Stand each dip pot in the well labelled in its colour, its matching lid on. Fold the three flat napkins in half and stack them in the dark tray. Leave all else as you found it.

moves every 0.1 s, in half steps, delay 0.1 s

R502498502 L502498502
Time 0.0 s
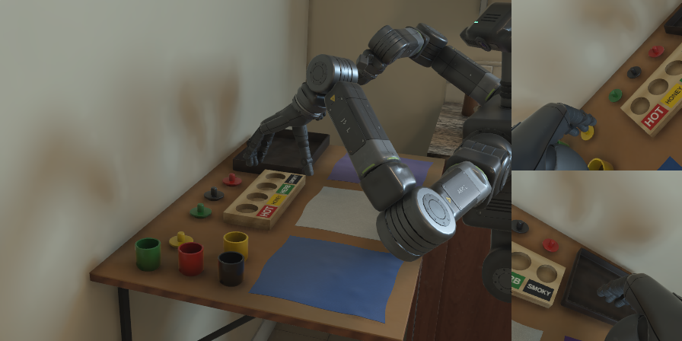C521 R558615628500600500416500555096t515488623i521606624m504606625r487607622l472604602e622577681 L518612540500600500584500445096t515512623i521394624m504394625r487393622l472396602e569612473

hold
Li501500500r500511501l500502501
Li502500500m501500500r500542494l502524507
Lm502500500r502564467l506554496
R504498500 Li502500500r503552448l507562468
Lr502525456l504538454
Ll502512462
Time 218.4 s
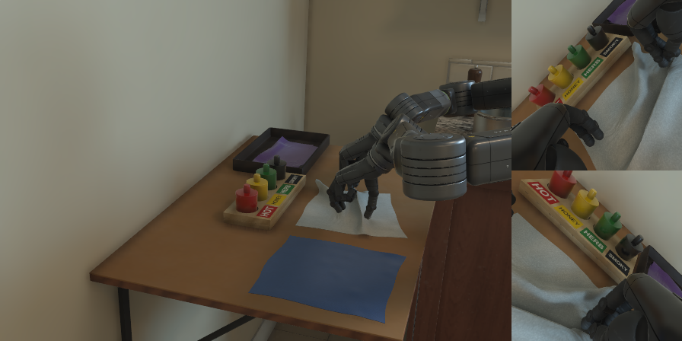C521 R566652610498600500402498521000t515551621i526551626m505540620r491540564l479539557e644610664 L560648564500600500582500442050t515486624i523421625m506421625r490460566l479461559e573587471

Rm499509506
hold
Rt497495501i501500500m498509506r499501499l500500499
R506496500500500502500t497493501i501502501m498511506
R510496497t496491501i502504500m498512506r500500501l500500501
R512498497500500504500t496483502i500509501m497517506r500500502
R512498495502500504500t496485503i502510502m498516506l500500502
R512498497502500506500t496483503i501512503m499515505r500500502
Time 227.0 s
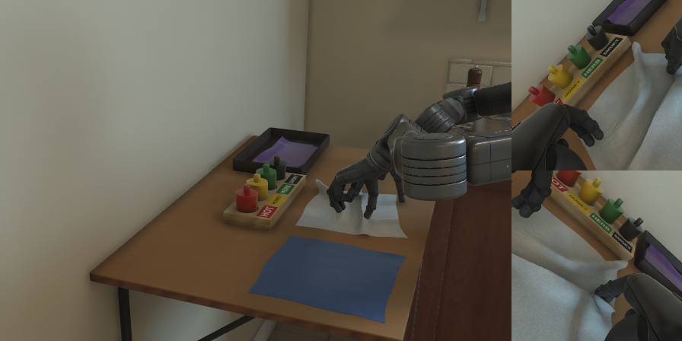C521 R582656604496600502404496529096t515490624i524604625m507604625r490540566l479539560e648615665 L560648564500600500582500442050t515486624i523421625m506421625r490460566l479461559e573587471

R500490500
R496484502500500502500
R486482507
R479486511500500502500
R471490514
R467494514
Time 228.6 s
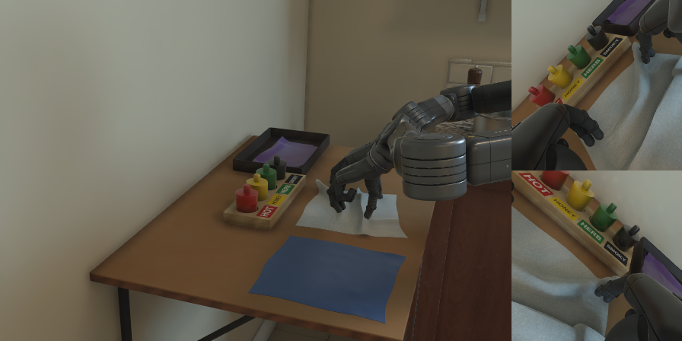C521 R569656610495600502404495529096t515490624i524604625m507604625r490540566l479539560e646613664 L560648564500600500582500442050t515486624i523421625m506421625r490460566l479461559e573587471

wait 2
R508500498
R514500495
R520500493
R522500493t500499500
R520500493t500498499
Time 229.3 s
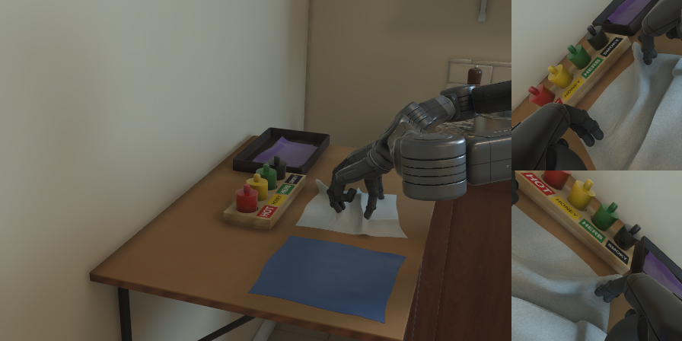C521 R571656609495600502404495529096t515491624i524604625m507604625r490540566l479539560e646613664 L560648564500600500582500442050t515486624i523421625m506421625r490460566l479461559e573587471

R520500493
R520500493
R520500493t500498499
R520500493
R518500493t501498500
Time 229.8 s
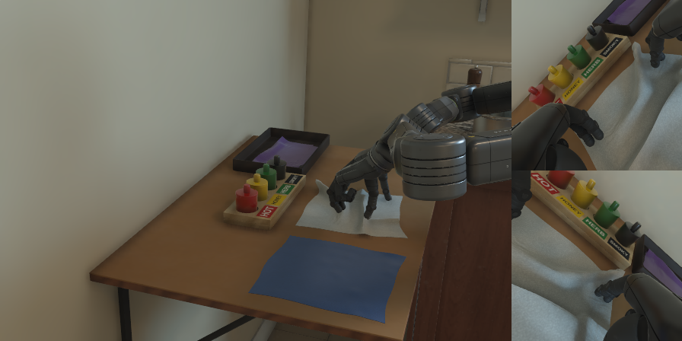C521 R575656607495600502404495529096t515490623i524604625m507604625r490540566l479539560e647614665 L560648564500600500582500442050t515486624i523421625m506421625r490460566l479461559e573587471

R518500493
R518500493
R520500493t501496499
R520500491
R520500493
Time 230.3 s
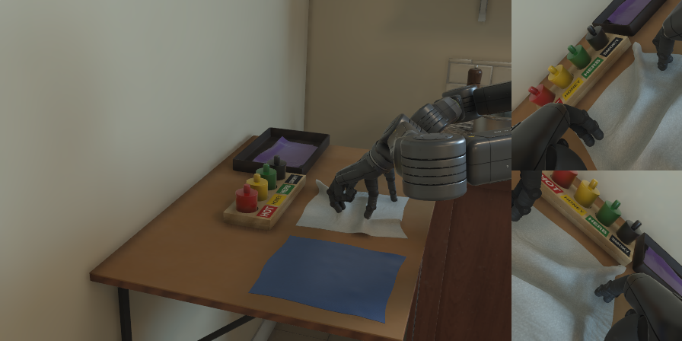C521 R579656606495600502404495529096t515491624i524604625m507604625r490540566l479539560e648614665 L560648564500600500582500442050t515486624i523421625m506421625r490460566l479461559e573587471

R520500493t501496499
R518500493
R516500495
hold
hold
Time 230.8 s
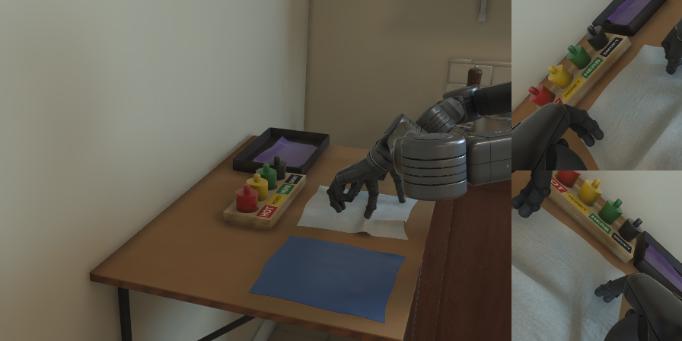C521 R582656604495600502404495529096t515489623i524604625m507604625r490540566l479539560e649615665 L560648564500600500582500442050t515486624i523421625m506421625r490460566l479461559e573587471

hold
Rt501498499
R502498500 Lt500502500i500497500m500497500
R500492500t501499499 L502500506t500507500i500493500m500493500
R496486502t500499500 L503502512t500502500i500498500m500498500
R490482505t500501501 L501504516t500506500i500494500m500494500
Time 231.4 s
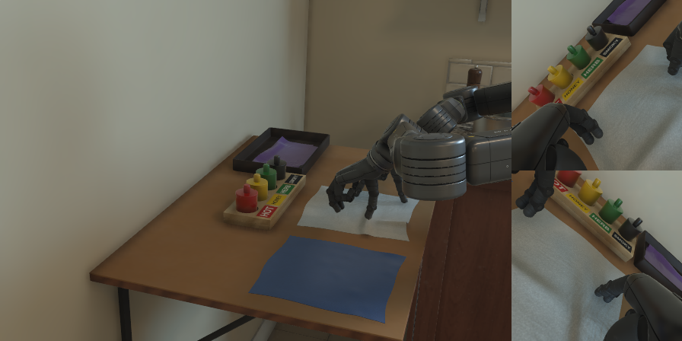C521 R582655604495600502404495529096t516488623i524604625m507604625r490540566l479539560e648615665 L560648565500600500582500442059t515490624i523416625m506416625r490460566l479461559e572587472

R484484509500500500500t499502501 L499506516500500502500t500502500i500498500m500498500
R480490509500498500500 L497506514t500508500i500492500m500492500
R477494511500496498500 L495506512t500502500i500499500m500498500
R475498511500494498500e498500500 L493506510t500506500i500494500m500494500
R475498511498494498500 L495506510t500502500i500498500m500498500
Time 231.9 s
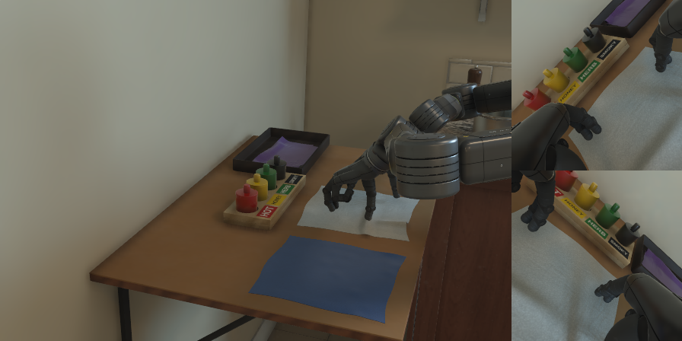C521 R577653607496600502404496527096t515489624i524604625m507604625r490540566l479539560e647613665 L559650568499600500582501442070t515496624i523411626m507410625r490460566l479461559e571588476

R475500511498494498500 L493506510502500500500t500508500i500492500m500493500
R473498511 L493504510t500503500i500498500m500498500
R475498511500494498500 L493506510t500507500i500494500m500493500
R476498509 L495506510500500502500t500503500i500497500m500497500
R480502509500496500500 L494508508t500508500i500496501m500492500
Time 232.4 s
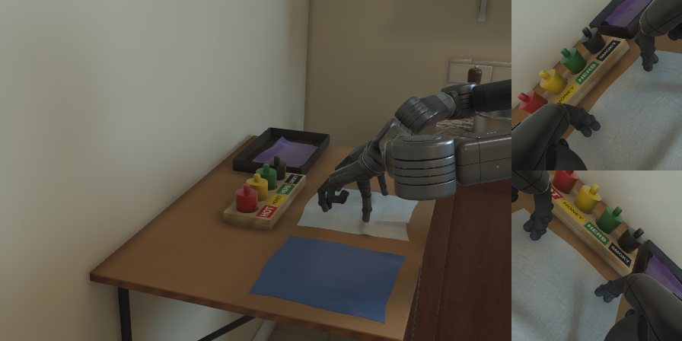C521 R571654609498600501403498523096t515489624i524604625m507604625r490540566l479539560e646612665 L556652571499600501582501442087t515504624i524402626m507402626r490460566l479461559e571590478

R484506507500496500500 L496510508t500506499i500494499m500493500
R492508504 L498512504
R496506502 L500512502
R500506500 L502510500
R502506500 L504508500
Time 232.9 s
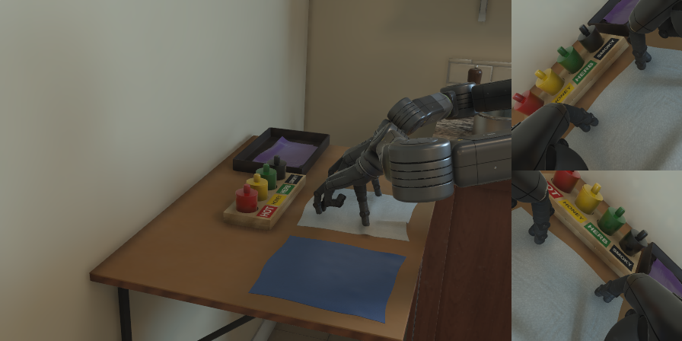C521 R568656610498600501402498521096t515489624i524604625m507604625r490540566l479539560e646612665 L555655572499600501582501442096t515510624i524396625m507396626r490460566l479461559e570591479

R504506500 L502506500
R504506500 L502506500
L502504500
R502502500
hold
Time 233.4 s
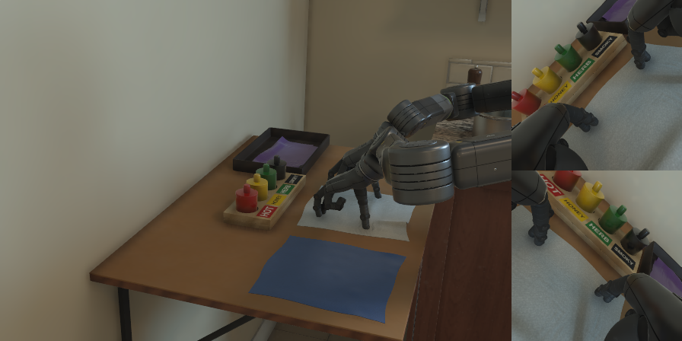C521 R568657610498600500402498521096t515489624i524604625m506604625r490540566l479539560e646612664 L556657572499600501582502442096t515510623i524396625m507395625r490460566l479461559e570592479

hold
R500502502t500504501i500499500m500498500 L500500500t501498501i500502501m500503500
R498500502t500513503i499494502m500493501r500500498l500500498 L498500500t501496501i500504501
R498500502t500526504i499489503m500487501r500500497 L496500502t500494502m500501500
R496500502t501539503i499484503m500480500l500500497 L496500502t500485503i500506502m500504501r500500498l500500499
R496502504t501536501i499485501r500500497 L494500502t501473503i499511502m500511501r500500497l500500497
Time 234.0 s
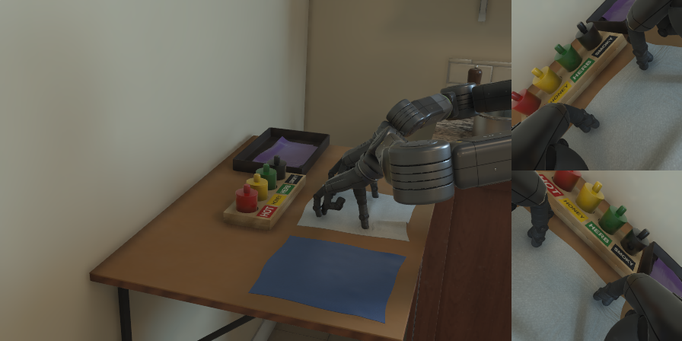C521 R568656610499600500402499521074t514503627i523593628m506591626r490540564l479540557e646612664 L555657572499600501582501442093t515507624i524401626m507398625r490460566l479461559e570592480

R492504506t502531498i499487500m500489499r500500497l501501498 L494500502502500502500t501461501i499517502m500517500l501500497
Rt502523496i500492498m500494499l501501498 L492500502t502466499i499515501r500500497
R490508507t501515496i500497498r500500497l501501498 L490504503t502470496i500511499m499510499r500500497l501499498
R490506505t502519492i500484495m499483497l500500498 L488506503t502478494i500508498m499507499r500500497l500500498
R490504505t501517494i500481496m499480497 L490504503t502480492i500518496m500517497l500500498
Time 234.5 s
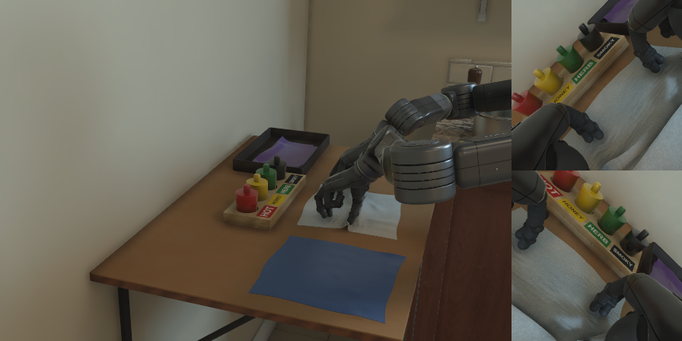C521 R567656611499600500402499521030t516531624i522576626m506576624r490540560l479541554e645612664 L554656572499600502582502442034t516468624i523421627m506417625r490460561l479460555e570592480

R494502504t500504499i501491499m500491500r500500501l500499500 L494502502t500496497i500511497m500509498r499500500l501500500
R498500502500500502500t499490503i501502501m501501502r500500503l501499502 L496500500t499510502i500505499m500505500r500500503l500500502e500496500
R500498502t498476504i501515502m501514503r500500504l500499506 L498498500500500502500t498527505i501488501m500492502r500500504l500502503e498492504
R498500502t499485503i501506501m500504501 Lt499517504i501494501m500499502r500499503l500501503e498492504
R496500502t499483501i500507500m500506500r500500502 L496500500t499518502i501492500m500495501r500500502
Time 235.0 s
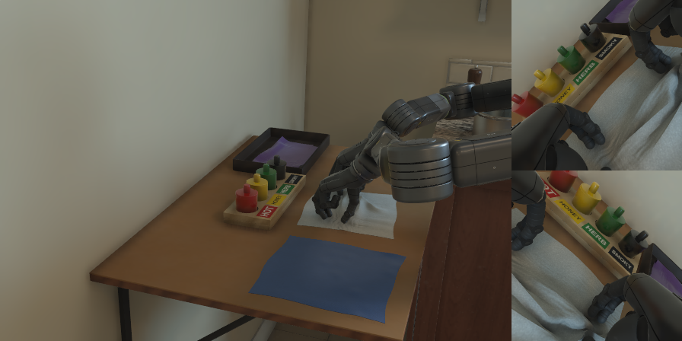C521 R565656611497600500402497521032t516527623i524574626m507574625r490540563l479539558e645612664 L552656573498600502582503442038t516475624i524423626m506422625r490460564l479462557e570591480

R498500502t499488501i500499500m500499500r500500502 L496500500t499512501i500501500m500501500r500500502l500500501
R498502502t499482501i500506500m500506500 Lt499519500i500495500m500495500l500500501
R500500502t499487501i500501500m500502500r500500502 L498502500t499512500i500501500m500501500
R500502502t498482500i500507500m500507500 Lt499515499i500496500m500496500l500499501
R500502502t499482499m500506500 L498500500t499512499i500497500
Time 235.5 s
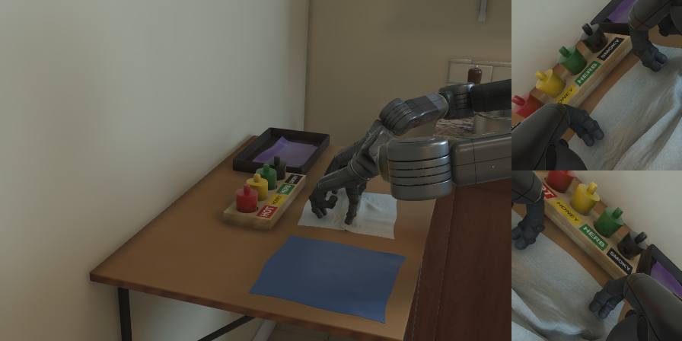C521 R563656612498600500402498521047t515515624i524577625m506577625r490540566l479539560e645612664 L551656573498600502582503442052t516488624i524421626m506421625r490460566l479461559e570591480

Rt499484499i500505500m500505500
Rt499488499
Rt499494500i500499500m500499500 Lt499503500
Rt500512500i500494499m500494499r500500499l500500499 Lt499500501
Rt501526499i499488499m500489498r500500497l501500497 Lt499498501
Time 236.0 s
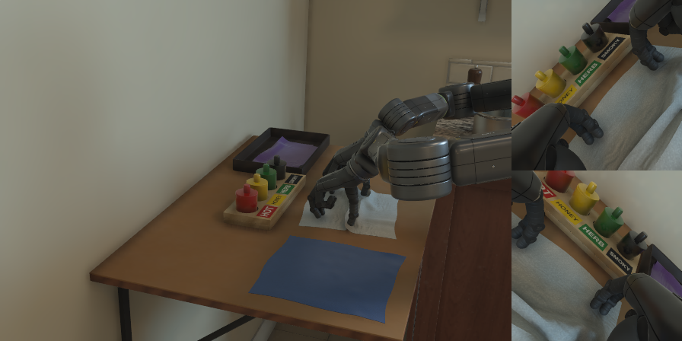C521 R563656612498600500402498521061t515504624i524580625m506580625r490540566l479539559e644612664 L550656573498600502582503442063t515496624i524418626m506418625r490460566l478461559e570591480

Rt503537495i499484498m499485497 Lt500497501
Rt502526497i499489499m500490498r500500497l501501497 L502498500t500497500
R500500500t500491501i501510501m500509502r500500502l500500502 L500494500t500496500
R504498498t498481503i501512502m500511503l500500502 L502492500t500495500
Rt498481502i501514501m500509502l500499502 L504492498
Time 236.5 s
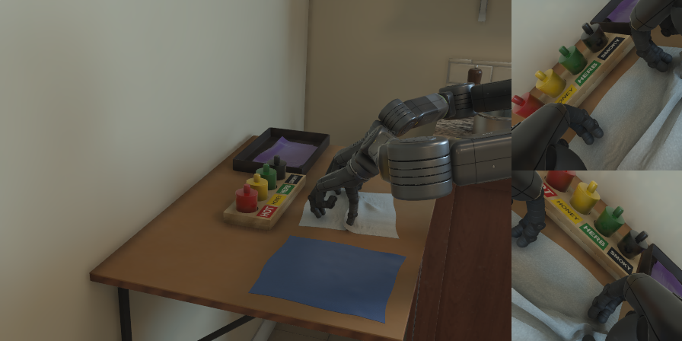C521 R563656612498600500402498521037t516524623i524576625m506576625r491540565l479539558e644612664 L550656573498600502582503442058t514491625i524418626m506418625r490460566l478461559e570591480

R508500500t499489501i500502500m500500501r499500502l500500501 L508494498t500497500i500501500
R508500500t499491501i500498500m500498500l500500501 L508496496t501496500i500503500m500503500
R508500500t500500501i500499500m500499500 L508496496t500499500i500501500m500501500
R508502500t501509500i500498500m500497499r500500499l500500499 L508498496
Rt501518497i499494499m500494498r500500497l500500497 L508498496t500500499
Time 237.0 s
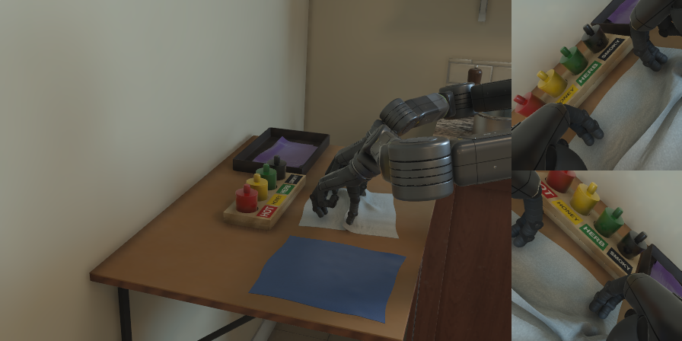C521 R564656612498600500402498521043t515519624i524577625m506576625r490540566l479539559e645612664 L552655572498600502582503442054t515488625i524419626m506419625r490460566l478461559e570591479

R506502500t500502500i500495500m500496500r500501500l500500501 L508500498t501500500
Rt500497500i500495500m500496501r500500501l500500501 L506500498498500498500t500499500
R504500500t500501500i500499500m500499500 L506498498
R506500500t501514497i499494499m500494498r500500498l501500498 L508496496
R508500500t502526492i499488497m500489496r500500497 L510496495
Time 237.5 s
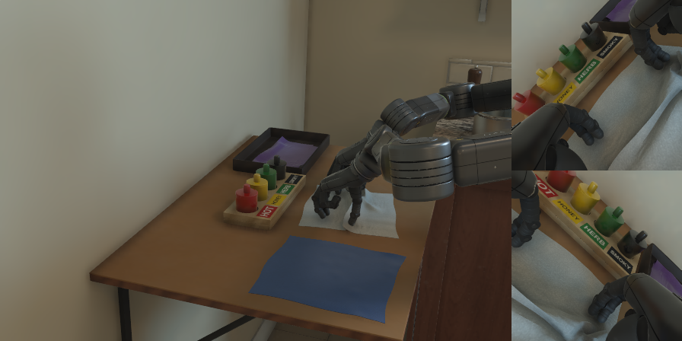C521 R565656612498600500402498521028t515528623i523571625m506570624r490540566l478539559e645612664 L553655571499600501582502442053t515487624i524419626m506419625r490460566l478461559e570591479

R506500500t503530489i499485496m500486495r500500497l501500497 L508498496
R506498500t502521491i499488496m500488496r500500497 L508500496
Rt501511496i499492498m499492498r500500497l501500498 L508500496i500501500m500501500
R506498500t501509497r500500497l501501498 L508498496500500498500
Rt501512495i499490498m499491498r500500497l500501498 L508498496
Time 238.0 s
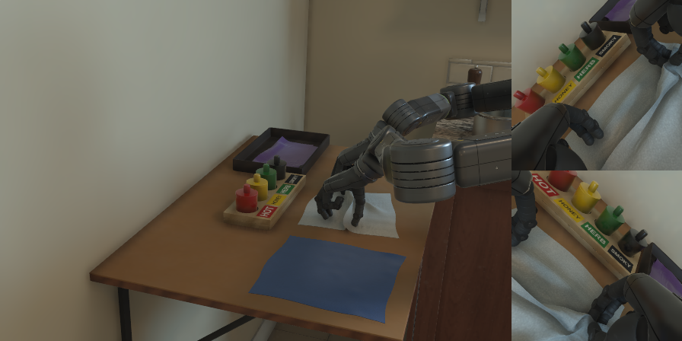C521 R565656612498600500402498521000t517547619i523562624m506561622r490540561l479540555e646612665 L554656570499600501582501442053t515487624i524420626m506420625r490460566l478461559e571591478

R506498500t501511495l500500498 L508498496
Rt501512495i499489497m500491497r500501497l500500498 L508498496498500500500t500499500
R506498500t501511496l500501498 L508498496
R506500500t502516492i499487495m500489495 L508498496
R506500500t502517492i499486496m500488495r500501499l500501499 L508498496
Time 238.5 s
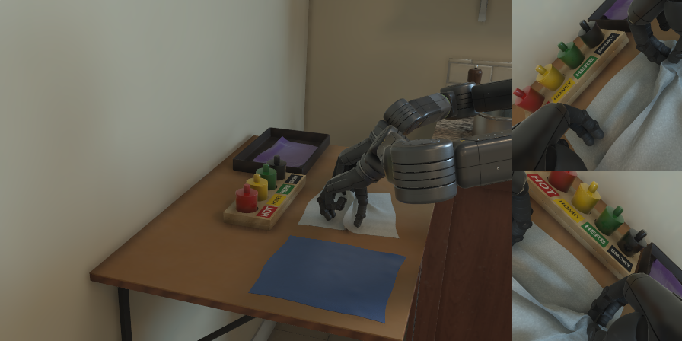C521 R566656612498600500402497521000t517547620i523562624m506560624r490541557l478541552e646612665 L556656569500600500582501442052t515486624i524420626m506420625r490460566l478461559e571591477

R506500500500500498500r500501499l500501499 L506498498500500498500
Rt501516493m499489495
Rt500515493r499501499 L502498500
Rt500512495i498488496m499491496r499501499
Rt500510496i498489497m500492497r500502499
Rt500509497i498490497
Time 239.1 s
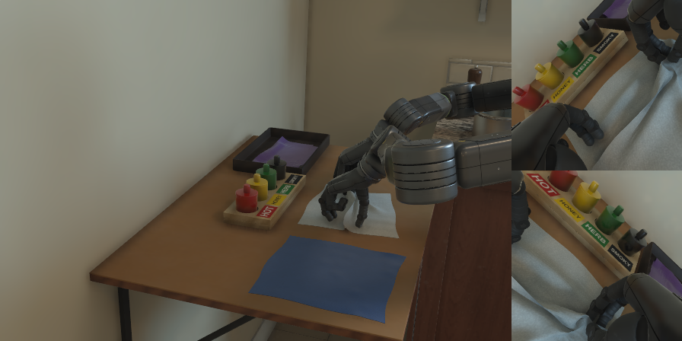C521 R566656612498600500402498521000t517546621i524561625m506559624r490543556l478542551e646612665 L556656569501600500582500442052t515486624i524420626m506420625r490460566l478461559e571591477

R504496500t500510496r500501500
R504492498i498489497
R504486498i499489496m499491496
R502482498t500511495
R502480498
R502480496
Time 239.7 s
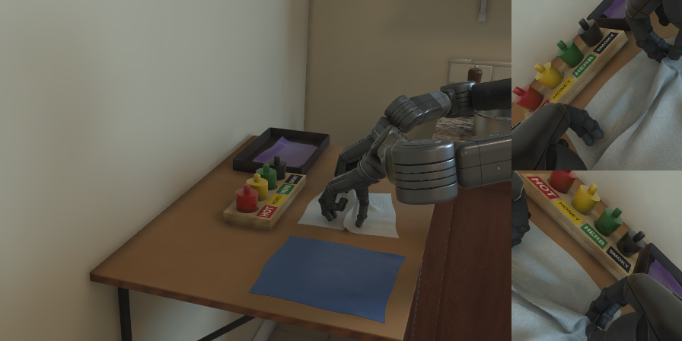C521 R567653611499600500402499521000t517546621i524561625m506559625r490543556l478542551e645610665 L556656569501600500582500442052t515486624i524420626m506420625r490460566l478461559e571591477

R504478496
R504476496
R506474494
R506472492
R506472492500500498500
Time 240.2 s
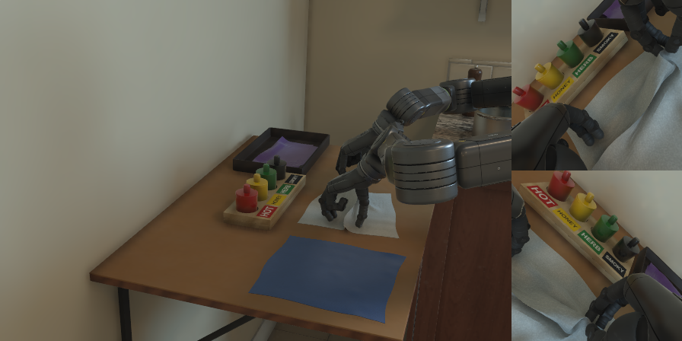C521 R567648610498600500402498521000t517546621i524560625m506559625r490543556l478542551e644608665 L556656569500600500582500442052t515486624i524420626m506420625r490460566l478461559e571591477

R506474494
R506476494
R506476494
R506478496
R504482496
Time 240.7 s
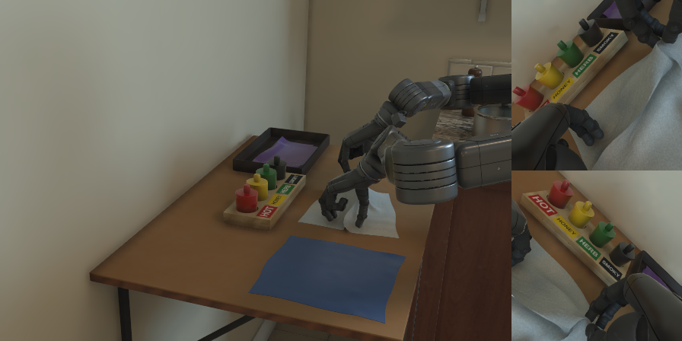C521 R568643608499600500402499521000t517546621i524560625m506559625r490543556l478542551e643605665 L556656569501600500582500442052t515486624i524420626m506420625r490460566l478461559e571591477

hold
hold
hold
L504500500500500502500
L506500502502500504500t500495500i500503500m500503500r500500499
L508502502504500506500t500498500m500502500r500499500
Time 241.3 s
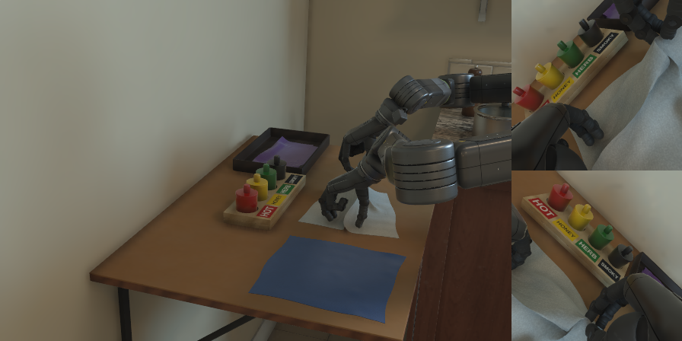C521 R568642608499600500402499521000t517546621i524560625m506559625r490543556l478542551e642605664 L557656569500600501582501442050t515485624i524421626m506420625r490460566l478461559e571591477

L506502502504500506500t500494499i499504499m500503499
L504500500t500501500i500501500m500501500
Lt500501500
R502498500
Lt500495500i500506500m500505500
Lt500489500i500511500m500511500
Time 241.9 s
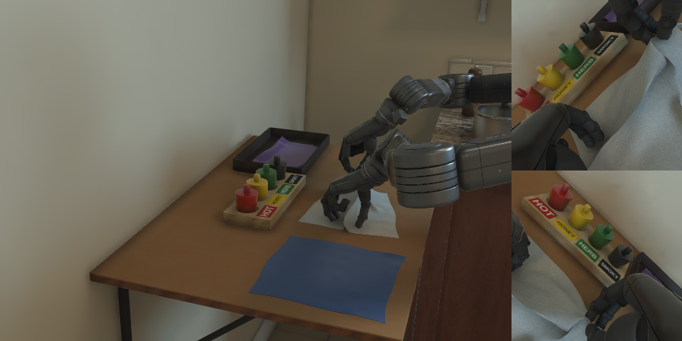C521 R568642608500600500402499521000t517546621i524560625m506559625r490543556l478542551e642605664 L557656569497600502582504442045t515483624i524424626m506424625r490459566l478461560e571592476

Lt500488500i500513500m500512500
Lt500488500i500513500m500512500
Lt500489500i500506500m500511500
Lt500489500i500506500m500505500
Lt501494500m500504500
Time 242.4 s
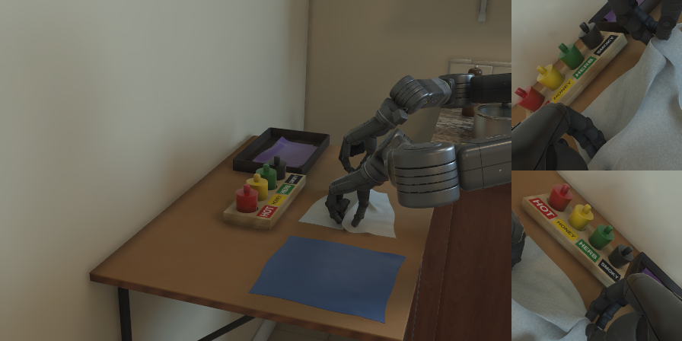C521 R568642608499600500402499521000t517546621i524560625m506559625r490543556l478542551e642605664 L557656569497600502582504442015t514470625i524440626m506441626r490459566l478461560e571592476

Lt501495499i500502499
Lt502485495i499507497m500507497r500500499l501500499
Lt503476491i498511496m500511495r500500497l501500497
hold
Lt501487495i498507498r500500497
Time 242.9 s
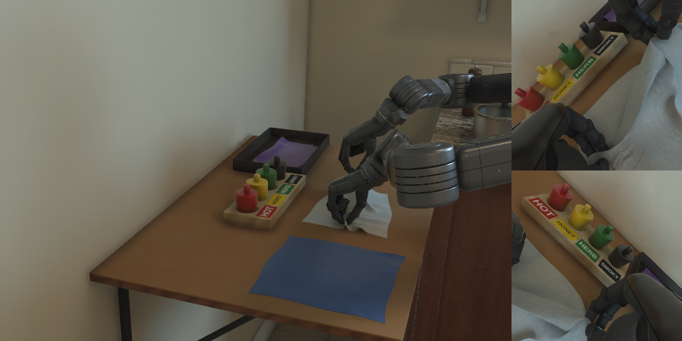C521 R568642608500600500402499521000t517546621i524561625m506559625r490543556l478542551e642605664 L557656569497600503582504442000t516459622i524446624m506447624r490459564l479461557e571592476

Lt501490496i499506498m499505498r500500497l500500498
Lt500492497i499505498m499504498l500500498
Lt500494498i499504499m499503499r500500497l501499498
Lt500497500i499502500m500502500r500500497l501499498
Lt500497499l500499498
R504496502 L502494500t501489496i499506498m500505498r499499498
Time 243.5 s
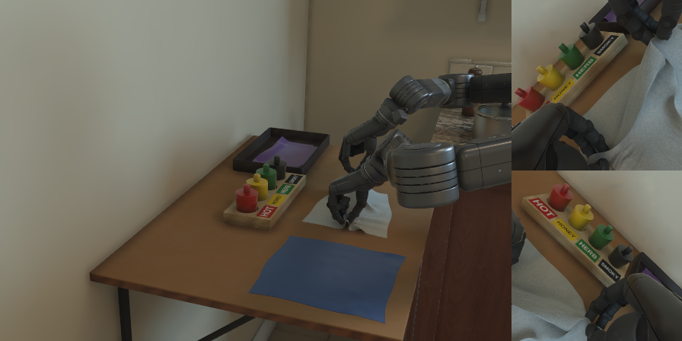C521 R568642608499600500402499521000t517546621i524561625m506559625r490543556l478542551e642605664 L557656569497600503582504442000t516460623i523446625m506447624r491459559l479460554e571592476

R504494502 L502488500t502483493i498509496m500509495l500499498
R506492504 L500482500498500498500m499508496r499499498
R506490504 L500478500m499508496r500499498l500499499
R506488504 L500472500
R504484504 L502470500500500498500r500499499l500500499
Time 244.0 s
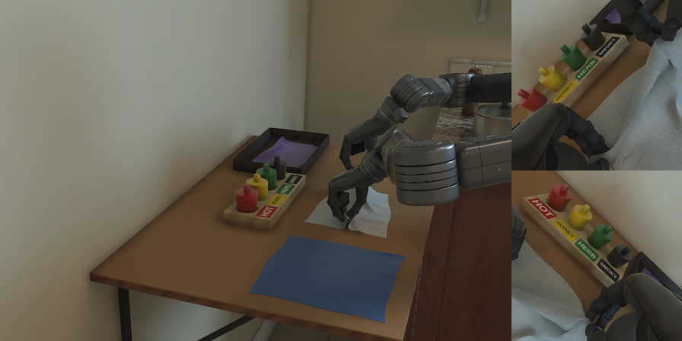C521 R569641609499600500402499521000t517546621i524561625m506559625r490543556l478542551e643604665 L557653569498600502582503442000t516460623i523446625m506447624r490458557l478458552e571590476

R504480504 L500464500r500499499
R504476504 L500460500e500474500
R506472504 L500454500498500500500
R506468504e498490500 L500450502
R506466506 L500448502
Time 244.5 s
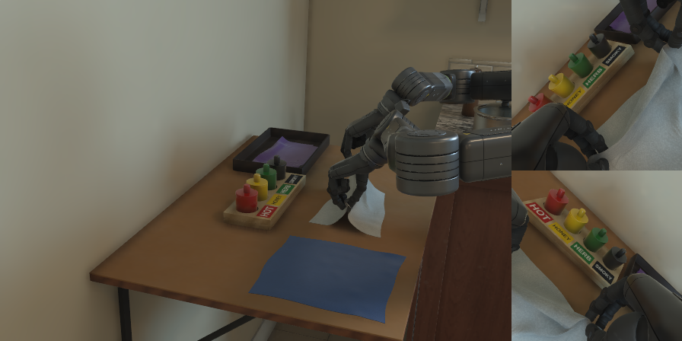C521 R570636609499600500402499521000t517546621i524560625m506559625r490543556l478542551e643601666 L556644569499600501582502442000t516460623i523446625m506447624r490457556l478459551e571584476

R504464504 L500448502
R504464504 L498446500
R504464504 L498446500500500498500
R506466504 L498448500
R504466504 L500450502
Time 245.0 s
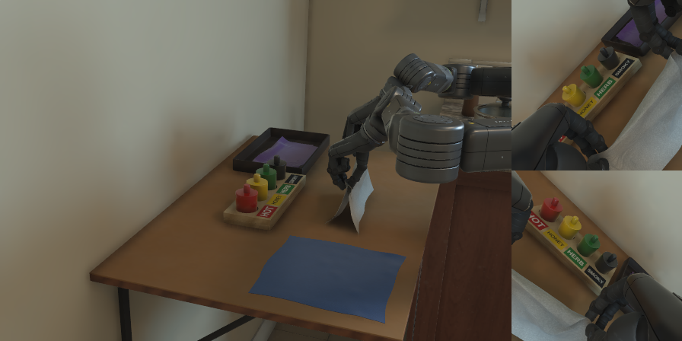C521 R570628611499600500402499521000t517546621i524560625m506559625r490543556l478542551e642598666 L556632569500600501582501442000t516460623i523446625m506447624r490457556l478459551e571579475

R504470502500500498500 L502452502498500500500e500472504
R504470504 L502456500e504470502
R504474502 L500462500
R504478502 L500468500
R504482502 L500472502
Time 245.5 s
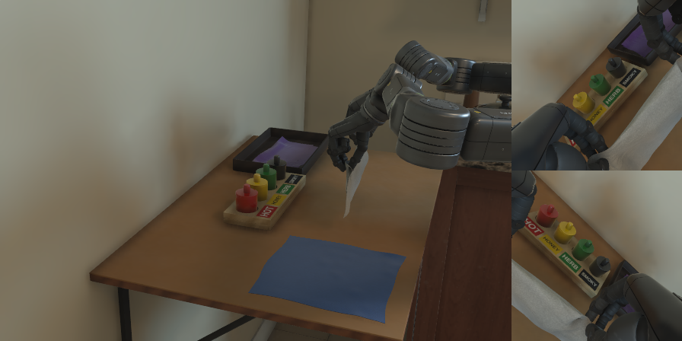C521 R571621611500600500402500521000t517546621i524560625m506559625r490543556l478542551e642594667 L555623569500600500582500442000t516460623i523446625m506447624r490457556l478459551e572573475

R504486502 L502480500
L502488500
hold
hold
hold
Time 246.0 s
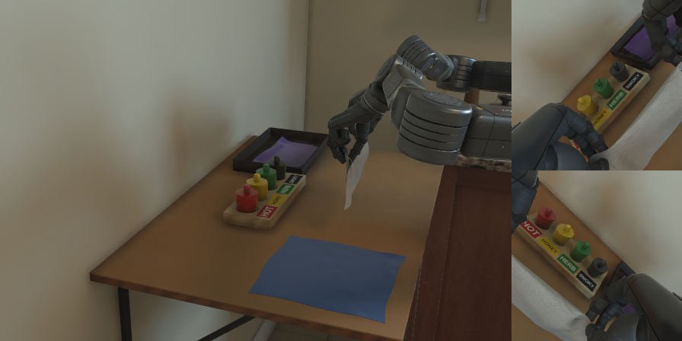C521 R571619611500600500402500521000t517546621i524560625m506559625r490543556l478542551e642593667 L555619569500600500582500442000t516460623i523446625m506447624r490457556l478459551e572572476

R502498500
hold
hold
hold
B505496500
